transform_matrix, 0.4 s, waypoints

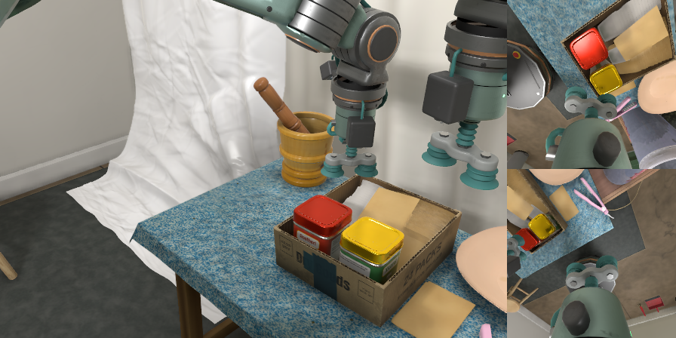R 610 -174 343, 0 0 -100, 0 -100 0, 40. L 652 28 227, 1 0 -100, 89 -45 1, 40. Camera 247 -440 571, 41 77 -49, 88 -47 0
right matrix: 1.000 -0.003 0.002 0.610 -0.003 -1.000 0.000 -0.174 0.002 0.000 -1.000 0.343; gripper: 0.040
left matrix: 0.454 0.891 0.009 0.652 0.891 -0.454 -0.002 0.028 0.003 0.009 -1.000 0.227; gripper: 0.040

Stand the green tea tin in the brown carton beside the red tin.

done
